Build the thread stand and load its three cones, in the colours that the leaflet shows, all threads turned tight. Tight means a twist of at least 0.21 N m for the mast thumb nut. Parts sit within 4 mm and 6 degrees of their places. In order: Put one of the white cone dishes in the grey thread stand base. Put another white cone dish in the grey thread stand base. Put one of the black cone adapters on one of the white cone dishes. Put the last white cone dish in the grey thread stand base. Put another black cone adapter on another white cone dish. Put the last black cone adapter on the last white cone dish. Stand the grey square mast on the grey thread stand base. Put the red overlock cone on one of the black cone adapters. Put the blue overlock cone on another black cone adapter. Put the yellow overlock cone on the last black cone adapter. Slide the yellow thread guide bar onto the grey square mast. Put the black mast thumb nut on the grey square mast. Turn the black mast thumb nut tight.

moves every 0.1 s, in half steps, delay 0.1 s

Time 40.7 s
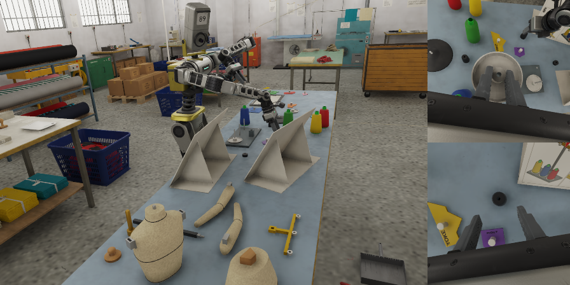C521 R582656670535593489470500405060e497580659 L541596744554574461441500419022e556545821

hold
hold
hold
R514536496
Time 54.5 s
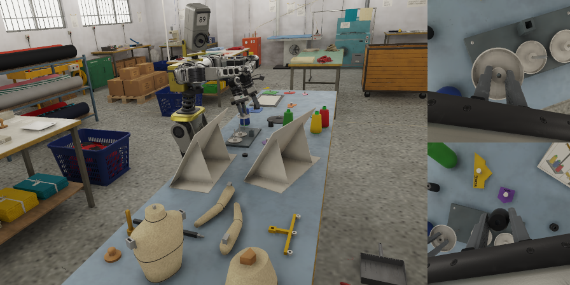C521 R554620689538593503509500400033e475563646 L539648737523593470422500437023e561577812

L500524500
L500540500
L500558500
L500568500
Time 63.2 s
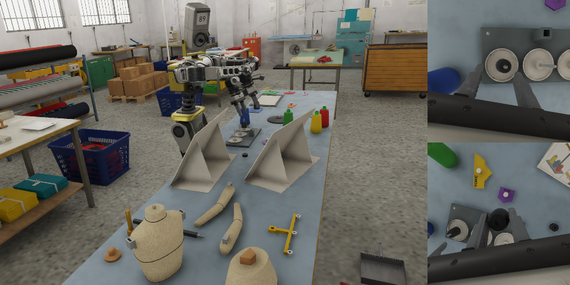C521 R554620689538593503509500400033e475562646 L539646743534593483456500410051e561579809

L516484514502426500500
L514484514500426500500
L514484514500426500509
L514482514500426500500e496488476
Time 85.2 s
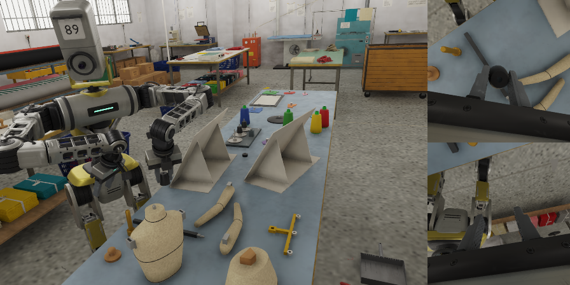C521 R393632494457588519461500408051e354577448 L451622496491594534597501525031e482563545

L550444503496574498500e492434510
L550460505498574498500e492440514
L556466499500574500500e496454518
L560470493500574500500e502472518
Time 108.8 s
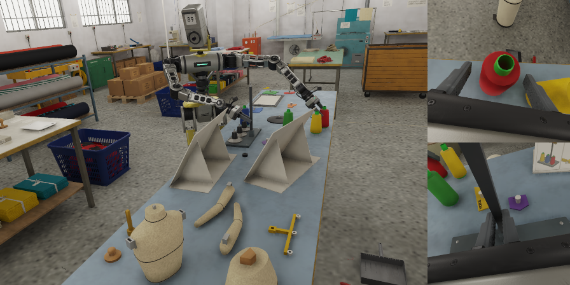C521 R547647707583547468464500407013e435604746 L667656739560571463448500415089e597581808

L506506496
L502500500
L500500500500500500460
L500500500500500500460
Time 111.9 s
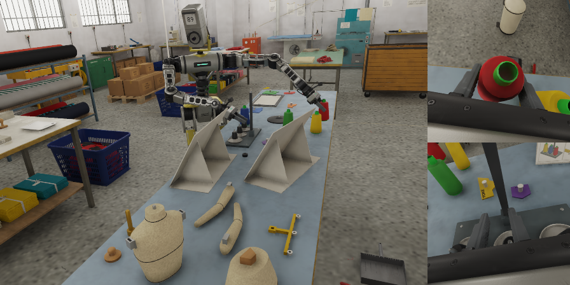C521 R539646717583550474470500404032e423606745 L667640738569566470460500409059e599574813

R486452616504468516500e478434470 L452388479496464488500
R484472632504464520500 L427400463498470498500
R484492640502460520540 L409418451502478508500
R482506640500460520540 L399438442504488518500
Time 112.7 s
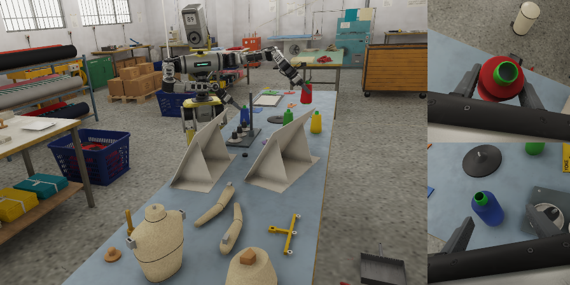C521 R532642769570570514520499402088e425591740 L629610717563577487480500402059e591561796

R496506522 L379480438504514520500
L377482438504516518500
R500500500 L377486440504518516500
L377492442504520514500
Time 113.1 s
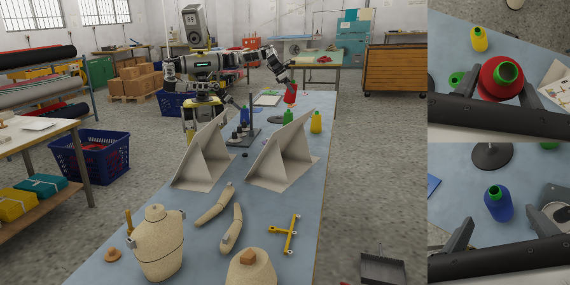C521 R531643772569571516523500403088e426591740 L602606704550585484469500405059e582558785

L377494444504522512500
L375494444504524510500
L375494444504524508500
L375500448504524508500
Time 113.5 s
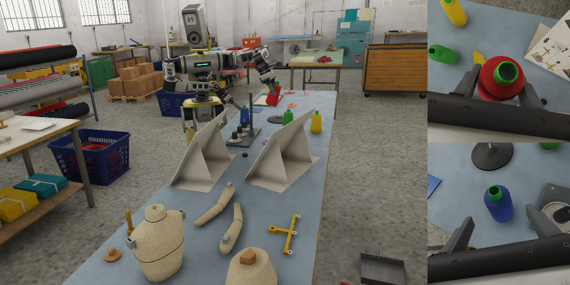C521 R532643772569571516523500403088e426591740 L575605692540589479453500412059e570557773

L373506452502524506500
L373514458500522502500
L373522464498520498500
L380538476494516492500
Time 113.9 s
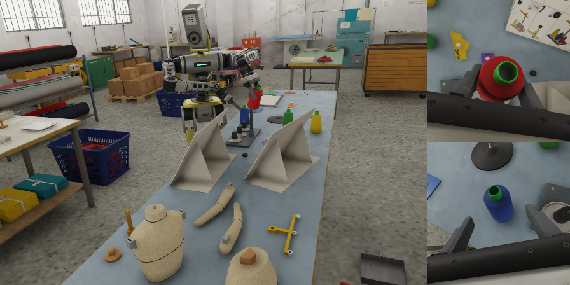C521 R532643772569571516523500403088e426591740 L547608682535590474439500421059e554559764

L390554490488510486500
L406572510482504480500
L426584527478496474500
L451578535480492474500
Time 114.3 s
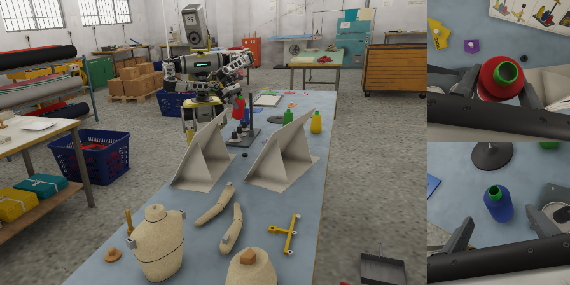C521 R532643772569571516523500403088e426591740 L527623683547580462437500422059e545565760

L473560534484490478500
L488536524490492486500
hold
hold
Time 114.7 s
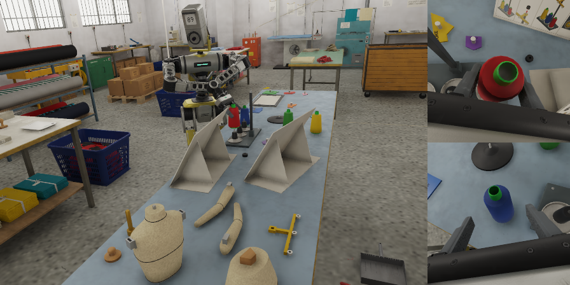C521 R532643772569571516523500403088e426591740 L523632688557571458441500419059e540569759

L502498500
hold
R506506502 L500502500
R526526508 L500512502
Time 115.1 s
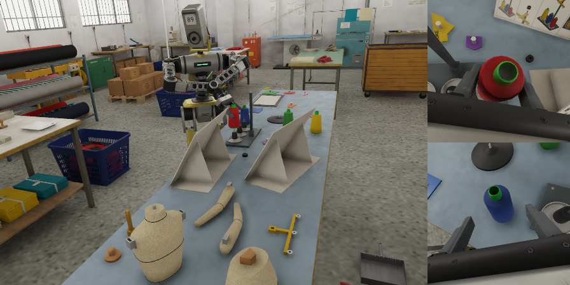C521 R532643772569571516522500403088e427591740 L523632688557571458441500419059e540569759

R544546511 L502524504
R548550511 L502536502
R544546509 L500548500
R538540509 L498554500
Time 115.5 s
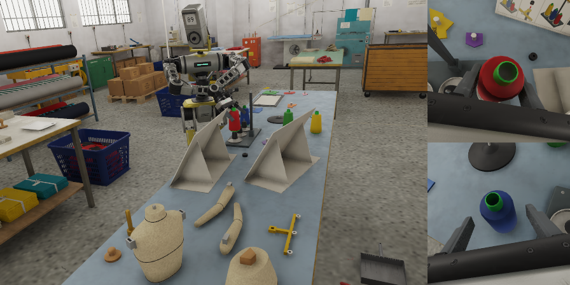C521 R542653774569571516523500403088e437598744 L523640689557571459441500419059e539573759

R532532507 L498556500
R518518504 L500550500
R506506502 L500542500
L498530500
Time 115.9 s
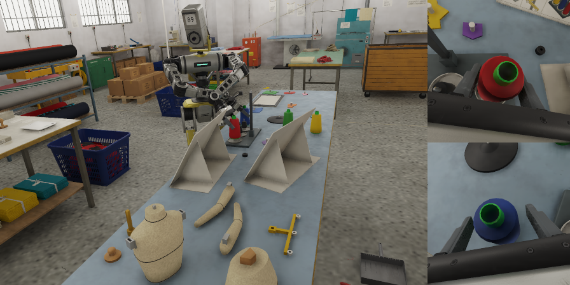C521 R546658775569571516523500403088e441601747 L523651689557571459441500419059e537580759

R500500500 L500518502
L500506500
L500502500
hold
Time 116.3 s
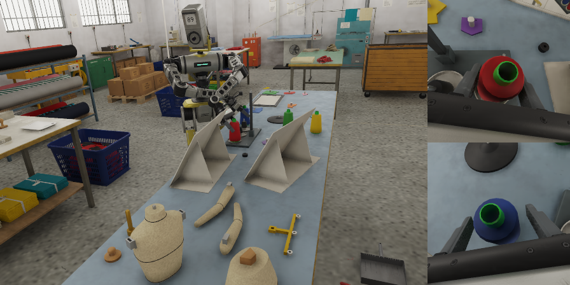C521 R546658775569571516523500403088e441601747 L523653689557571458441500419059e536582759

R500500500500500500460
R500500500500500500460
R500500500500500500460
R500500500500500500490
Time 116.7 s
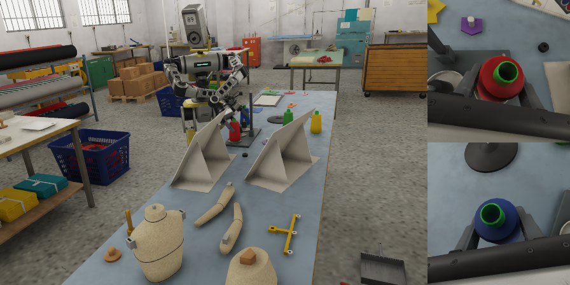C521 R546658775569571516523500403057e441601747 L523653689557571458441500419059e536582759

R500500500500500500490
R500500500500500500490
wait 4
L500500500500500500517
L496496502
L478474516
L459444533
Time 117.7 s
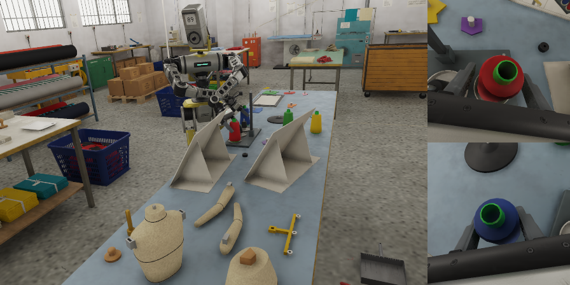C521 R546658775569571516523500403057e441601747 L522652689557571458441500419076e536580759

L449414547498492504500
L451392559498482512500
L477378562494466524500
L505372560491452534500
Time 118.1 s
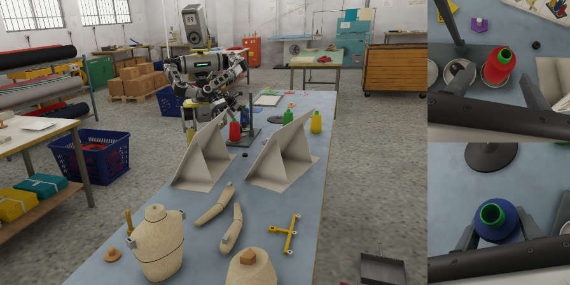C521 R546658775569571516523500403057e441601747 L512633700556574462448495415076e540566759

L521372558487444540500e566428527
L525376556485440540512e561424533
L525390552485438538500e551422539
R500496500 L527408546485438536500e547438539
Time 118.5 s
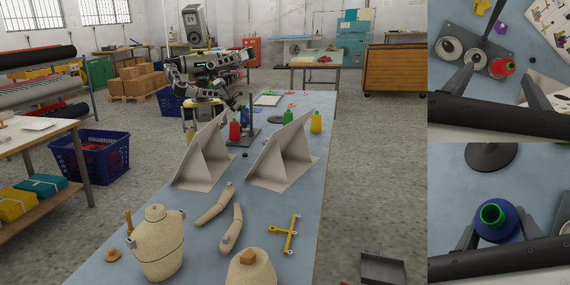C521 R546658775569571516523500403057e441601747 L516606712545585474491475403088e553550766

R500472498 L529428538487438534500e545452539
R500444492500502500500 L531442532487438532500e543458541
R493420468500508500500 L530452528486436530500e543472539
R487406442500516500500 L532458525488436530500e545486535
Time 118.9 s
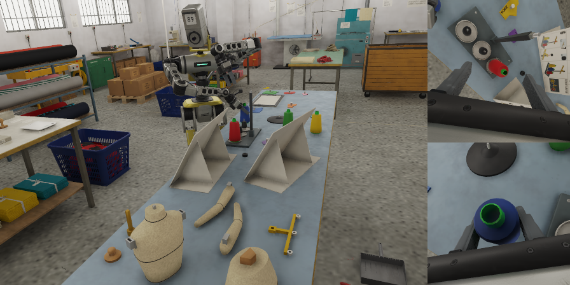C521 R546650774569571515521500402057e440595744 L522591720533593482541469414088e563542775

R483408422500522500500 L534464523488434530500
R483422408500526500500 L536468521488434528500
R480448394500528500500e464462485 L538472519488432528500
R476470382500532500500 L540476517488430528500
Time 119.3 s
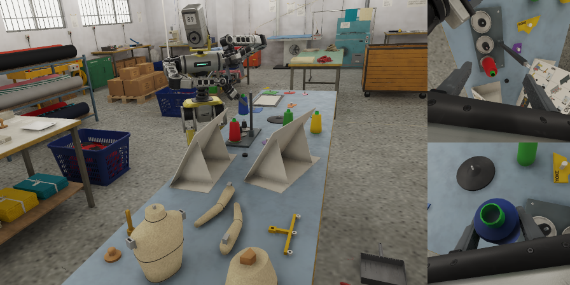C521 R542631756570571503504500400057e432585740 L530583725519597486582477449088e573541783

R474488374500534500500 L542480513490430528500
R472496374500534500500 L544482511490428526500
R472500376500534500500 L548488511490426526500
R474502384498532500500e490496498 L552492509492426528500e541510547
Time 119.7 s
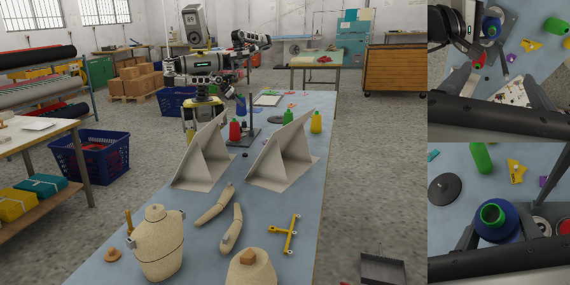C521 R536629729569571486479501402057e426584739 L539579728506599485600494501088e582543792

R481512416498524500500e496500500 L554498507492426528500
R487520450498516500500e502504500 L556500507492426526500
R494516478e500510502 L558506505494426526500
Re502502500 L560508503494426526500
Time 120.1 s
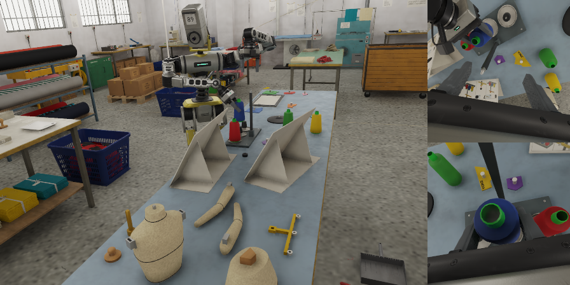C521 R533632713566571474464500407057e426585739 L551578730495598479583516553088e590547802

L562512503494428526500
L566516503494430526500
L568520501494432526500
L568522499494432526500
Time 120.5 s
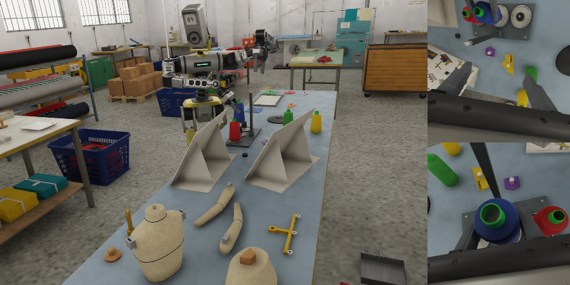C521 R533632713566571474464499407057e426584739 L565581730489595471539531587088e596553812

L570526499494434524500
L572528501494436524500
L574532501492436526500
L578536501492436526500
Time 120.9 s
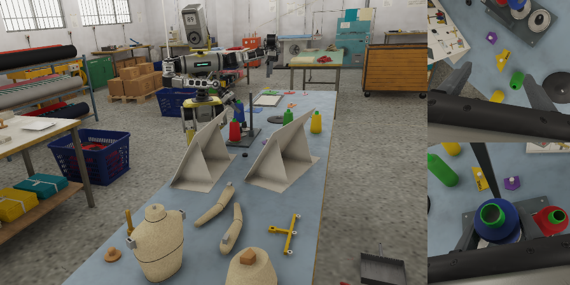C521 R533632713566571474464499407057e426584739 L581587730488591461487538592088e600560821

L580540501492436526500
L582544501492436526500
L584550501490438526500
L588556501488438528500
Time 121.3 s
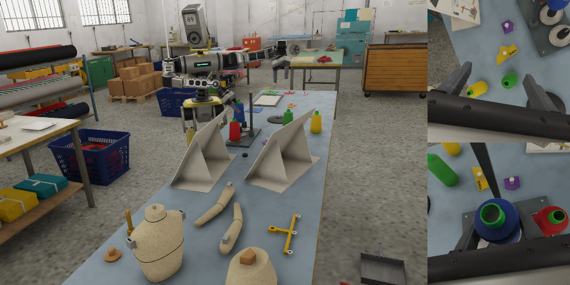C521 R533632713566571474464499407057e426584739 L599596730492586450438535571088e601567829

L594570498486436528500
L598584496486436528500
L598598494486438528500
L596608492484440528500
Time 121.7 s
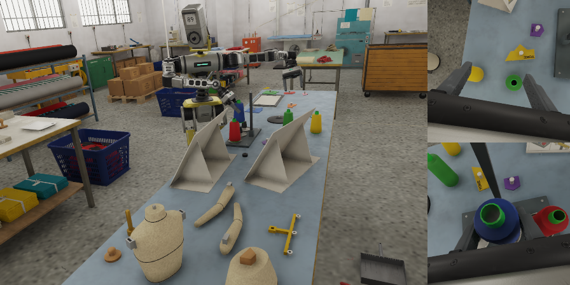C521 R533632713566571474464499407057e426584739 L619613730500580440407522530088e602571833

L594612490482444526500
L590608491482448522500
L576590493484456518500e497516458
L554566495488468512500e495514462
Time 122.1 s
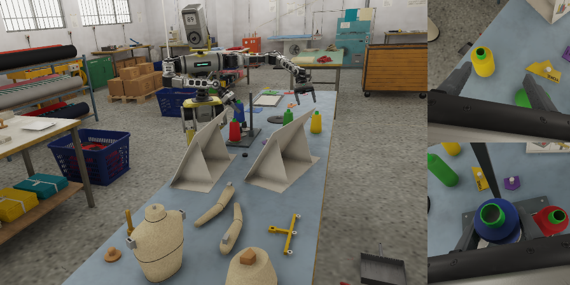C521 R533632713566571474464499407057e426584739 L639636728511573433401505488088e601575826

L528532496492482504500
L508510498
L500500498500500500500
hold
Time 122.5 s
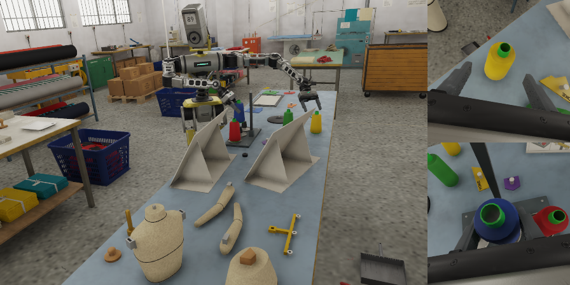C521 R533632713566571474464499407057e426584739 L645643728517570431403500476088e601576823

hold
hold
hold
L498500498
hold
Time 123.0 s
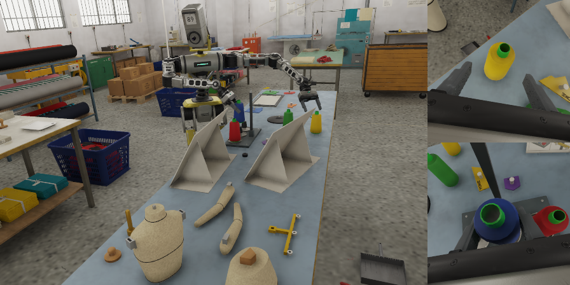C521 R533632713566571474464499407057e426584739 L645643728516571431403500477088e601576823

L498498498
hold
hold
hold
R500510500 L506524478
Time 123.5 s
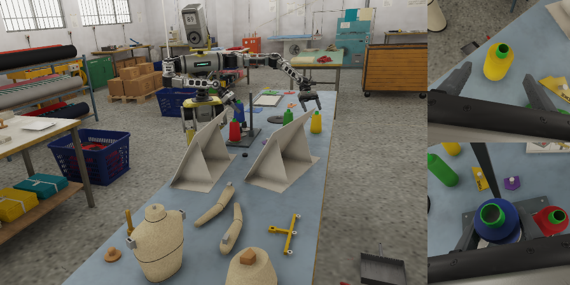C521 R533632713566571474464499407057e426584739 L644642727516571431403500477088e601576823

R500522500 L511548456
R502538498 L511556450
R502546498 L511548456
R500552502 L509540462
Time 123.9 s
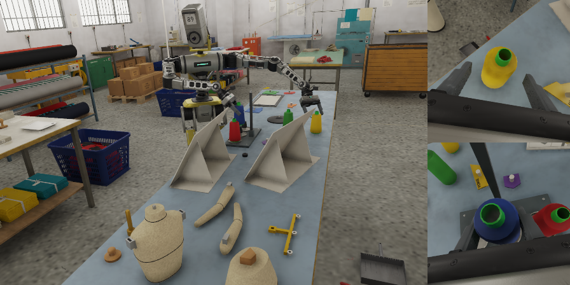C521 R533638712566571474464500407057e427589740 L646651719516571431403500477088e596585808

R500554502 L507534468
R500552500 L504522480
R498544500 L502510492
R498530502 L502502500
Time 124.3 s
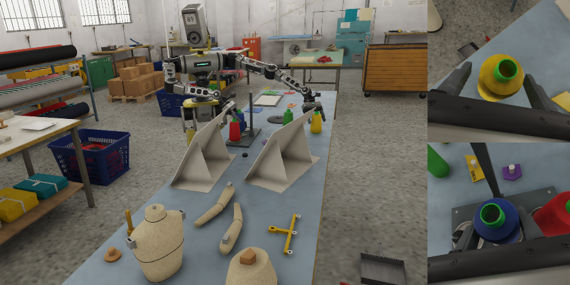C521 R533650713566571474464499407057e428595742 L648658713516571431403500477088e590593798

R500518500
R500508500
hold
hold
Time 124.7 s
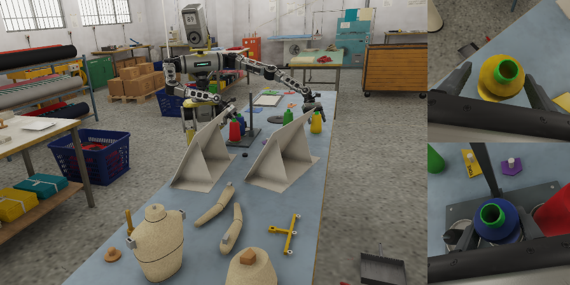C521 R533653713566571474464499407057e428597742 L648658713516571431403500477088e590593798

R500500500 L500498500500500500460
L500500500500500500460
L500500500500500500460
L500502500500500500460
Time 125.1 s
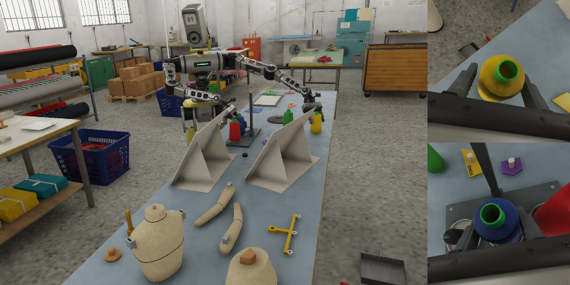C521 R533653713566571474464500407057e429597742 L648658713516571431403500477058e590593798

L500502500500500500490
L500502500500500500490
L500502500500500500490
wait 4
R500500500500500500518
R496496502 L500496500
R476474510 L496468500502504500500
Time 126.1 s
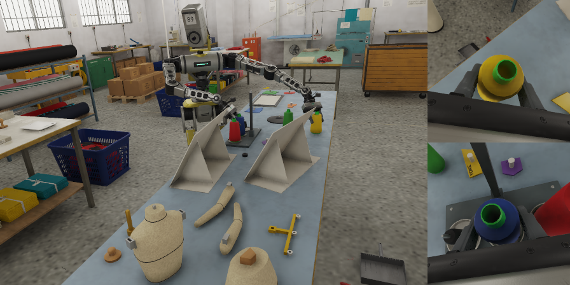C521 R533653713566571474464499407075e428596742 L648658713516571431403500477058e591592798

R450450517e440470485 L484436498502510498500
R418432519e410458485 L450414501508526494500
R396430518e388456494 L412412501514544490500
R376454502e376464508 L396410502516554486500
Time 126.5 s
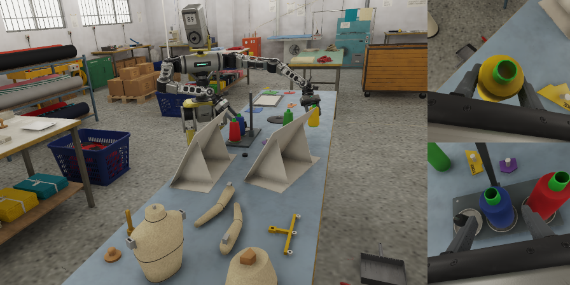C521 R517640717566571474464499407075e410589740 L637642713507574433400505496058e598578808

R370484486e376472522 L392412502516558484500
R390498482 L390414504516560482500
R420500485 L388418504514562482500
R458502493 L392428508512566482500
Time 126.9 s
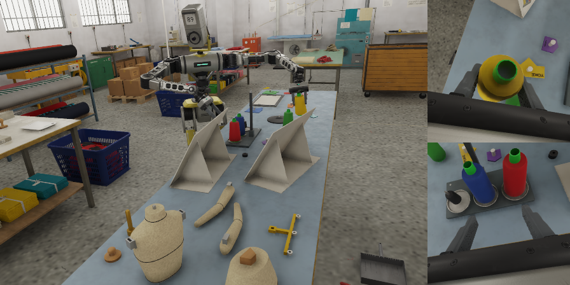C521 R493638714566571474464499407075e388584745 L614623714490582443410517539058e599569814

R486502498 L394438510512568482500
L396446512510568482500e494474484
L400452516510568482500e492474482
L406458520508568482500e490472480
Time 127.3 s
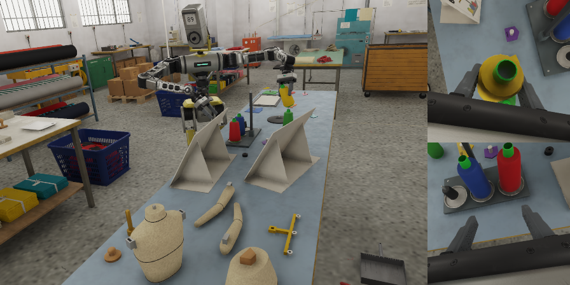C521 R492638713566571474464499407075e387584745 L592612717477588458443523579058e598563812

L410462521506568484500e490476478
L416464523506568484500
L422468525506568484500
L426472527506568484500
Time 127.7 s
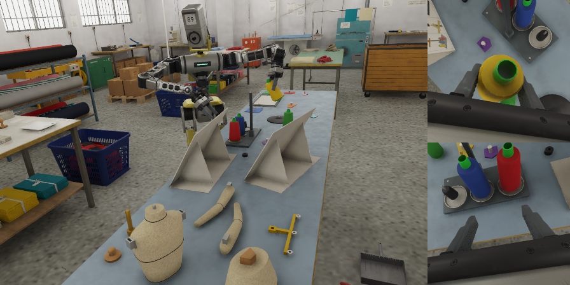C521 R492638713566571474464499407075e387584745 L574604722472593475492523597058e596559807

L430472529504568484500
L436476531504568486500
L442478531504568486500
L446480531504568486500
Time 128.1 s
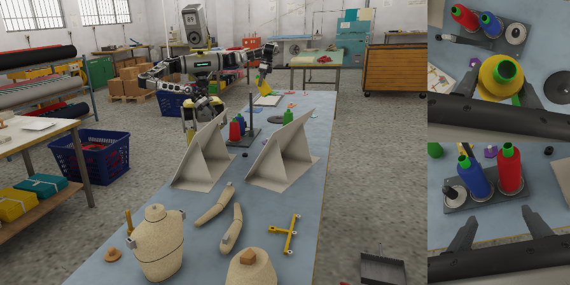C521 R492638713566571474464499407075e387584745 L560599729475596492543518588058e593555802

L451482533504570486500
L457486533506570486500e480478474
L460488531506570486500e480478476
L466490529506570486500e480482476
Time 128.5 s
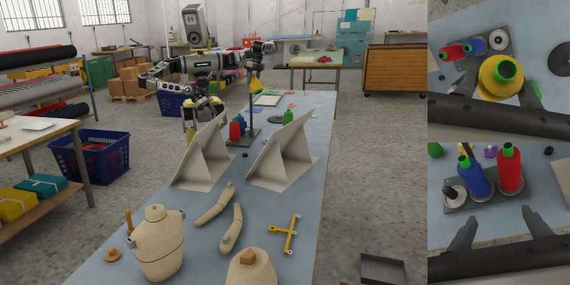C521 R492638713566571474464499407075e387584745 L550596736485599507584509554058e589551796

L470494526506572488500
L474496524506572488500
L478500522506570486500
L482502520508570486500
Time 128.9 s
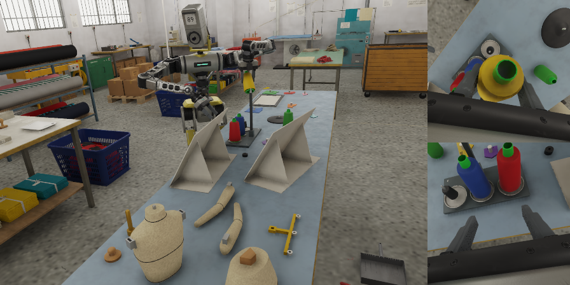C521 R492638713566571474464499407075e387584745 L544595741502599515600498503058e585549791

L484504516508570486500e480486480
L488508512508568486500e476472486
L490510510510568484500e472464488
L494512508510568484500e472470488
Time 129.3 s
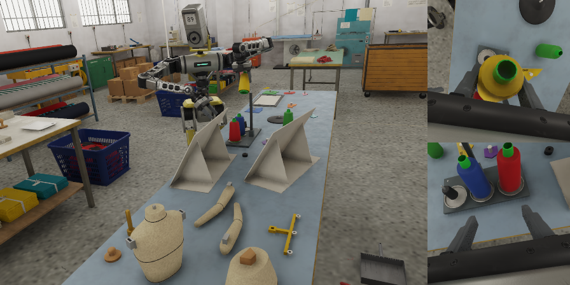C521 R492638713566571474464499407075e387584745 L542597744521596515587488452058e579544788

L496516504510568482500e476480486
L496522502512566482500e472478484
L496526498514564480500e472482482
L498532494514564480500e476496478
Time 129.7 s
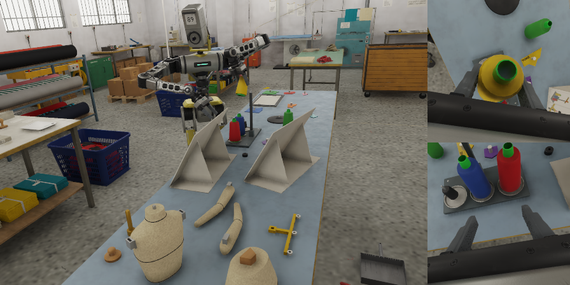C521 R492638713566571474464499407075e387584745 L541602744541591508551484415058e574539784

L500544490514564478500e480508476
L502558484514564476500e478518470
L504572480514562474500e475526464
L504586476514560474500
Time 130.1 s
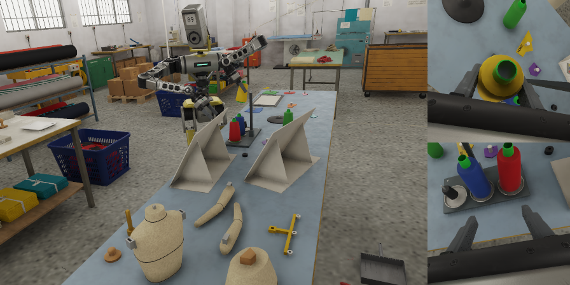C521 R492638713566571474464499407075e387584745 L541614741558581493503490401058e568543778

L504592474512558474500e473548458
L502578478508548476500
L500556484506536482500
L500528492502518492500
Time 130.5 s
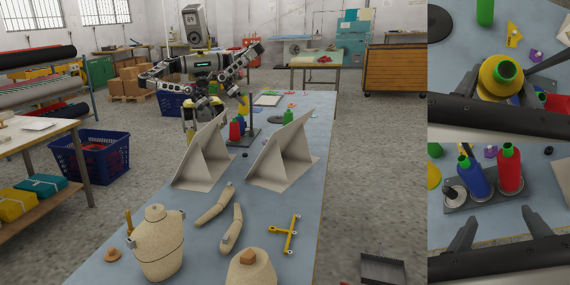C521 R492638713566571474464499407075e387584745 L542631736566571476466500406058e562552770

L500510498500506498500
hold
hold
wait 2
L502498500
